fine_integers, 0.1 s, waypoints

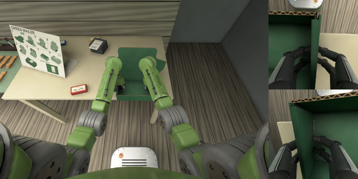R 537 -129 832, -1 -22 -97, 0 97 -22, 4, tips 19 -16 146, 18 4 140, -18 4 140, -18 -16 146. L 535 109 834, 0 -1 -100, -1 100 -1, 6, tips 18 13 143, 18 -9 142, -18 -9 142, -18 12 142. Base. Head 0 59. Camera 100 0 1557, 51 0 -86, 0 -100 0
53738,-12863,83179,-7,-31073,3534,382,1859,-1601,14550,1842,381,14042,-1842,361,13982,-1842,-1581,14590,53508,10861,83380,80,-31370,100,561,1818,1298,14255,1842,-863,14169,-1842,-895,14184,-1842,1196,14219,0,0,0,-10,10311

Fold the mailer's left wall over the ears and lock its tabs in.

55111,-12294,83298,-21,-31251,2674,0,1858,-509,14103,1842,-752,13505,-1842,-1158,13069,-1842,158,13869,54791,11520,83433,46,-31412,90,0,1820,930,14074,1842,-134,13895,-1842,-53,13802,-1842,284,13881,-10,11,-6,42,10300
